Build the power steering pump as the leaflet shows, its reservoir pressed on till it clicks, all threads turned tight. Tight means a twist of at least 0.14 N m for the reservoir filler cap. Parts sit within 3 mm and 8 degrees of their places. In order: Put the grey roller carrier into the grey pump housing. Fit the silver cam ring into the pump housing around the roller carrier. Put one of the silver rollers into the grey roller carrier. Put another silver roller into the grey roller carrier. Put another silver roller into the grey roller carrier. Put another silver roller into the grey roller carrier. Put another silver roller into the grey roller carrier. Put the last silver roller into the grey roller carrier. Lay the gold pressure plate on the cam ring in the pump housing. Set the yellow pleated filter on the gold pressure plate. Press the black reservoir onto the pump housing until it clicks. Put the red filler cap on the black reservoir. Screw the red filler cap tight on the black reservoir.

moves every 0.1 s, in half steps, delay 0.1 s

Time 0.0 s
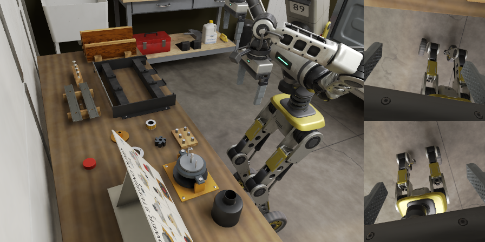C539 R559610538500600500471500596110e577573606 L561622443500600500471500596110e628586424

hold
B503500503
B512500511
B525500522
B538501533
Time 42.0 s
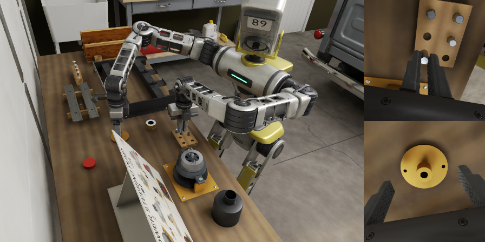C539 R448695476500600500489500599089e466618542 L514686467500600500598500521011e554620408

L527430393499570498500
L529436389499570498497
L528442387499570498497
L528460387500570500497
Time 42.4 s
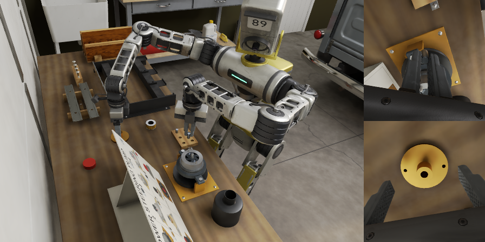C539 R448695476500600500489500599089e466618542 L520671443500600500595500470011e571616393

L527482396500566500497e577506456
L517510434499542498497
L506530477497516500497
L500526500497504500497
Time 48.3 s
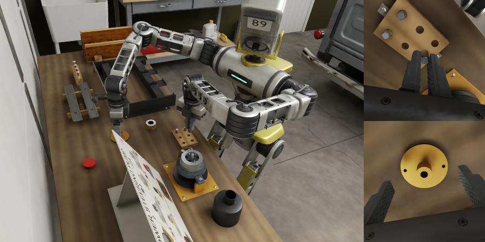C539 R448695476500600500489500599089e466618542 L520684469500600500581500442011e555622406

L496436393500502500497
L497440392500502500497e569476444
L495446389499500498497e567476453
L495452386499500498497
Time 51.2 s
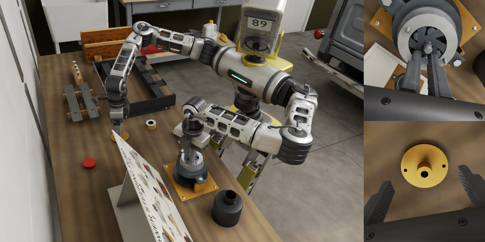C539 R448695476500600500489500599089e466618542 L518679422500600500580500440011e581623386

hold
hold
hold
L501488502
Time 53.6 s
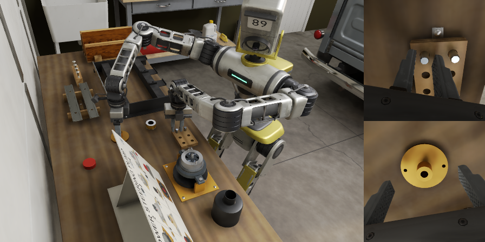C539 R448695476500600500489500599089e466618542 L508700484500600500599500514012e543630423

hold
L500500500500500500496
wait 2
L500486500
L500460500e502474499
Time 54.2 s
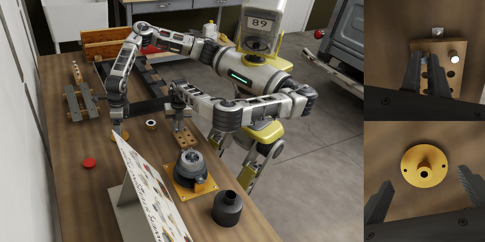C539 R448695476500600500489500599089e466618542 L508699485500600500599500514010e543630423

L503438476500484500500e514456478
L510428437500456500500
L513426408500436500500
L515430396500430500500
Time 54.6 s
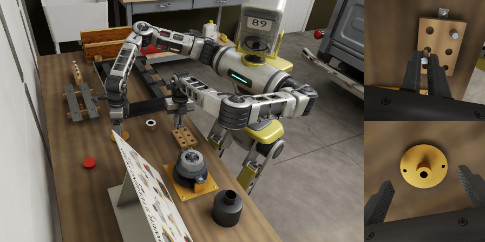C539 R448695476500600500489500599089e466618542 L510682470499600500588501547010e550620413

L516436394499430498500
L516440391499432498500
L517446388499432498500e572466442
L515452386500430500500e574470448
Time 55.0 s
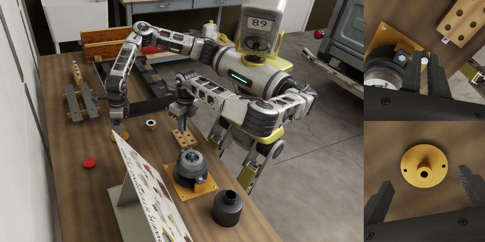C539 R448695476500600500489500599089e466618542 L513671449500600500558500581010e565613399

L515470386500430500500e570484453
L515498389499430498500e562502459
L512522416499446498500e545510471
L507536461500476500500
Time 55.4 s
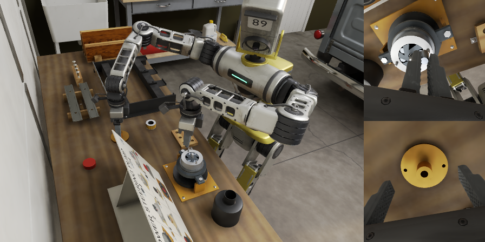C539 R448695476500600500489500599089e466618542 L516669427500600500513500599010e578612390

L500532493
L500516503
hold
L500500500500500500500
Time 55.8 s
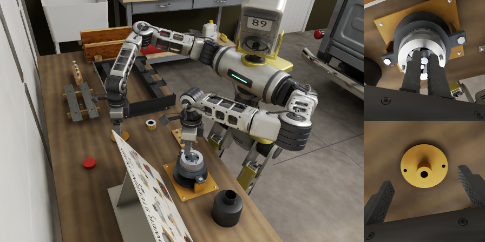C539 R448695476500600500489500599089e466618542 L516673426500600500511500599010e578614389

hold
L500502500
L500506500
L500510500
L500510500
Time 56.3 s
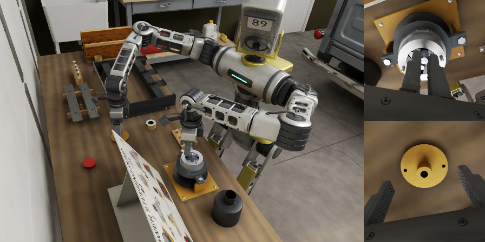C539 R448695476500600500489500599089e466618542 L516674426500600500511500599010e578615389

L501510502
L501510502
L500510500
L500510500
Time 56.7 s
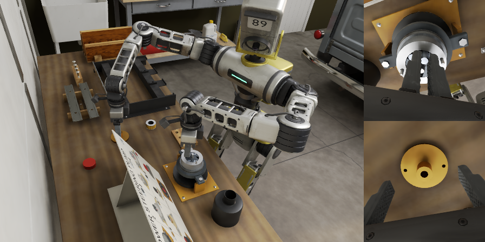C539 R448695476500600500489500599089e466618542 L516677426500600500511500599010e578616389

L500510500
L500510500
L500508500
hold
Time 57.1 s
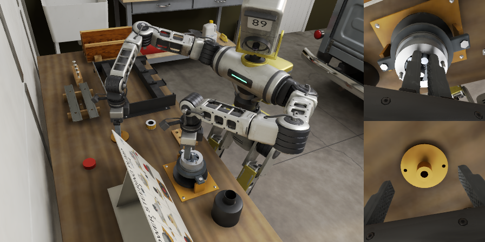C539 R448695476500600500489500599089e466618542 L516679426500600500511500599010e578617389

hold
hold
L500500500500500500514
hold
hold
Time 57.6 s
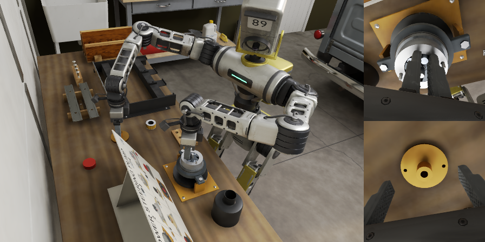C539 R448695476500600500489500599089e466618542 L516679426500600500511500599024e578617389

hold
L500488500
L500466500
L500456527
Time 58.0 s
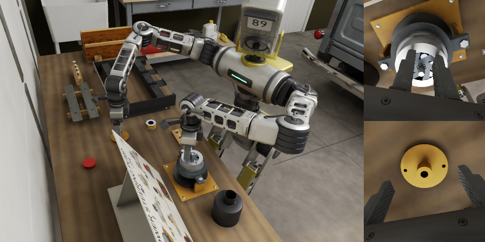C539 R448695476500600500489500599089e466618542 L516676426500600500511500599024e578616389

L500464573
L499488610e447476540
L500516622e436488548
L501538624e430502554
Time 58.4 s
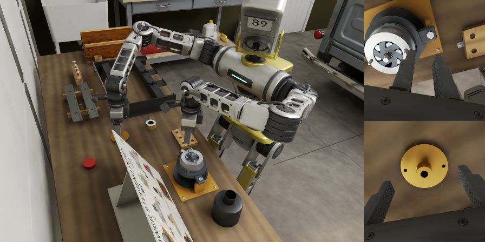C539 R448695476500600500489500599089e466618542 L516674450500600500511500599024e568612396

L502550621e428512561
L501556616
L500560615
L501562612
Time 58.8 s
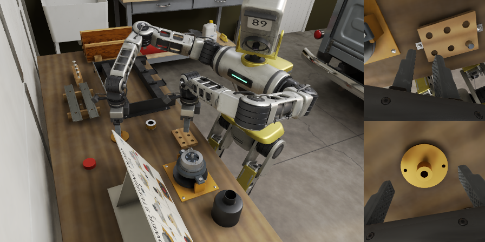C539 R448695476500600500489500599089e466618542 L517685472500600500511500599024e552616411

L502566606
L499562579
L499552537
L500536507e494512509
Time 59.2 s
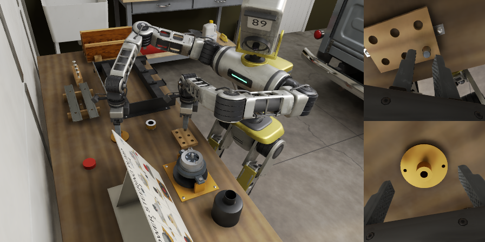C539 R448695476500600500489500599089e466618542 L517698489500600500511500599024e543623425

L500516497
hold
hold
L499500498500500500484
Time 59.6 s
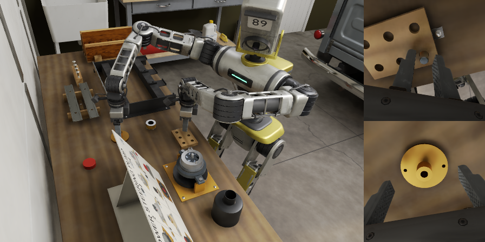C539 R448695476500600500489500599089e466618542 L517700489500600500511500599024e543623425

hold
L500500500
hold
L500486500
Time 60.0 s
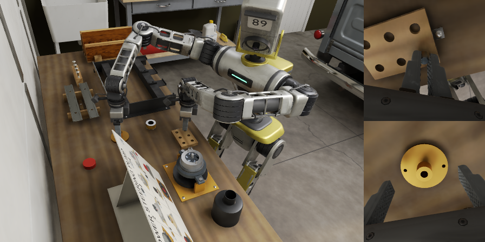C539 R448695476500600500489500599089e466618542 L517700488500600500511500599011e543623425

L500460500500500500497
L504440475500500500497
L508432431500500500497
L514434398
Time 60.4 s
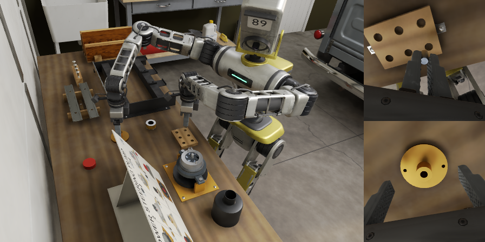C539 R448695476500600500489500599089e466618542 L517688482500600500511500599010e547618418

L515440386
L516444384e577472419
L515446382e583472427
L516450381
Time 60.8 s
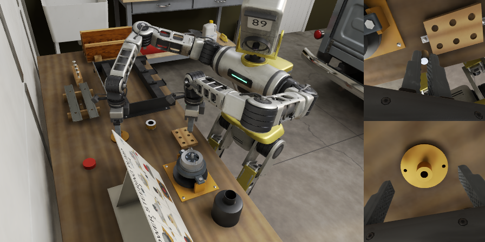C539 R448695476500600500489500599089e466618542 L521676457500600500511500599010e564612399

L516456381
L515468379
L515482379
L513504408
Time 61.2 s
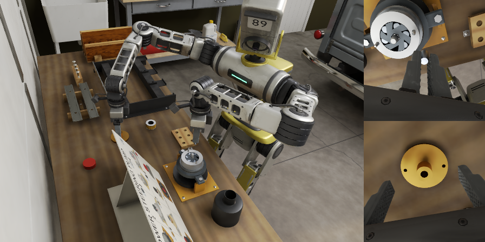C539 R448695476500600500489500599089e466618542 L525669428500600501511499599010e583612388

L506526457
L499530491
L498518501
hold
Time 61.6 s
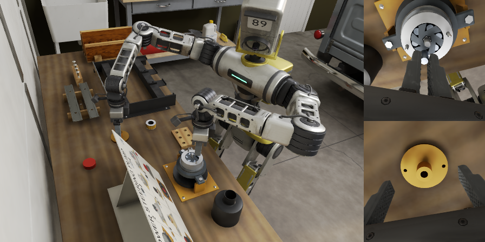C539 R448695476500600500489500599089e466618542 L525673425500600500511500599010e585615386

hold
hold
L500502500
L501506502498498501500
L501510502
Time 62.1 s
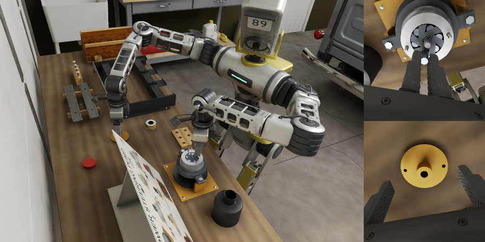C539 R448695476500600500489500599089e466618542 L525674425500600500510500599010e585616386

L500510500e500498500
L500510500e500498500
L500510500e500502500
L500510500e502502499
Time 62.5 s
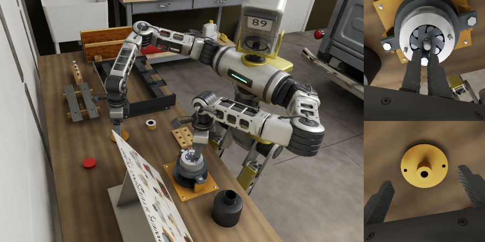C539 R448695476500600500489500599089e466618542 L525676425500600499510501599010e585616386

L500510500e499506498
L500510500e499506498
L500510500e500502500
L500508500e500502500
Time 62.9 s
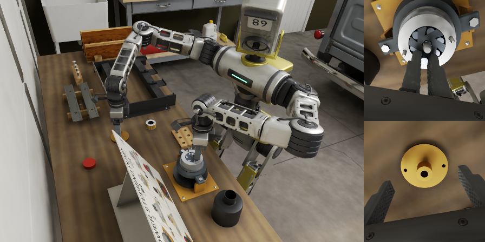C539 R448695476500600500489500599089e466618542 L525679425500600499510501599010e585617385

hold
hold
hold
R500504500500528500460
R500506500500558500460
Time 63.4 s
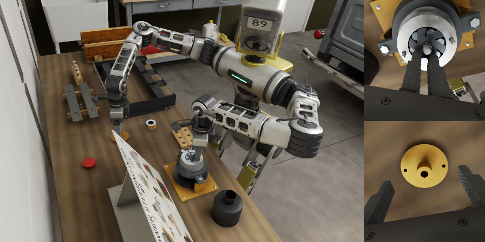C539 R448695476500600500491500600089e466618542 L525679425500600499510501599010e585617385

R499508498500570500462
R499508498500570500500
R500510500500570500500
R498512501500564500500
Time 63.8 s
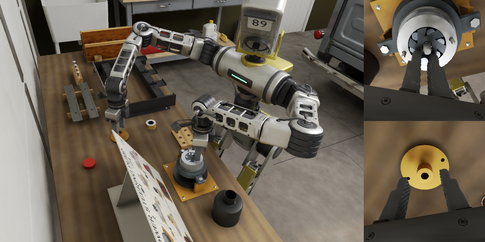C539 R448697476500600500541500591042e466618542 L525679425500600499510501599010e585617385

R498526501500540500500e497516500
R500538500e495528496
R500528500e497518500
R500510500500500500500
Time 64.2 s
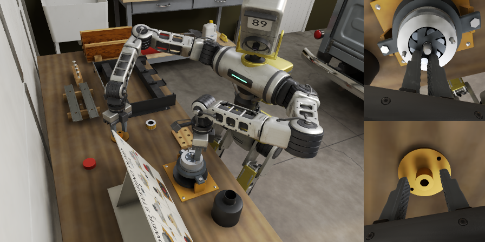C539 R448703476500600500562500578042e465622541 L525679425500600499510501599010e585617385

hold
hold
R500500500500500500477 L500500500502500499514
hold
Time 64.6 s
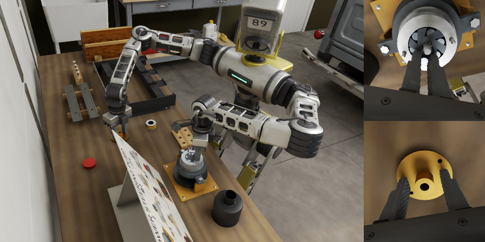C539 R447704476500600500562500578027e465622541 L525679425500600500510500599022e585617385

L500500500500500500500
hold
R500496500 L500496500
R500480500500500500493 L500476500
R507460495500498500504 L504458492500504500500
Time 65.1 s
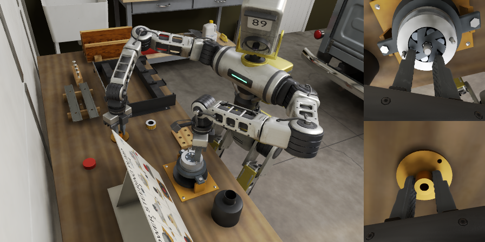C539 R448703476500600500562500578023e466622541 L525678425500600500510500599024e585616385

R541442471498492501500 L527460459500522500500
R579434445498488501500 L551476423500540500500
R598432431500484500500 L563496402500550500500
R600438430502484499500e512460440 L566510400500552500500e599520481
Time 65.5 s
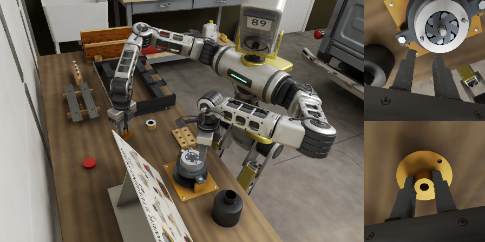C539 R459691468499600500557501582023e467615536 L532671414500600500530500595024e600617381

R601444431500484500500e516462435 L563516402500554500500
R603444430500484500500e521464429 L559516407500554500500
R604446429500484500500e526466426 L552516422499552498500
R601450429499484498500e532468421 L540512438499550498500
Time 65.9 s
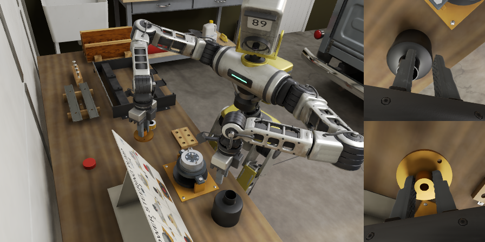C539 R481679453499600500547500589023e471607521 L546674393500600500564500577024e618622380

R603454428499484498500 L522508465499532498500
R604460429500484500500
R606468428500484500500
R603476430499484498500
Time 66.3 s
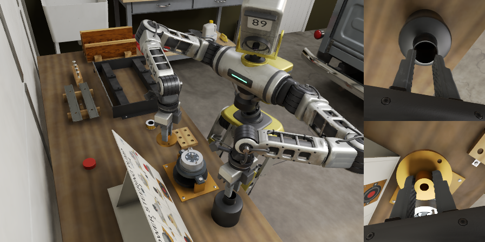C539 R503670438500600500535500594023e481603502 L550676387500600500578500563024e621623380

R588496441497484500500
R565514454498486501500e544506445
R536514475500492500500e527504469
hold
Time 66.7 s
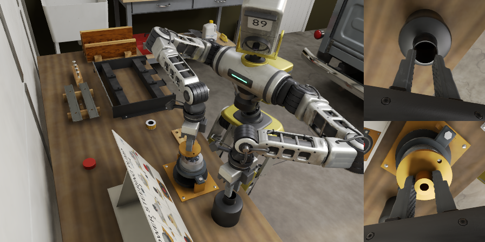C539 R521670426499600500525500597023e490604490 L549676387500600500577500563024e621623380

hold
R498498501
hold
R500502500
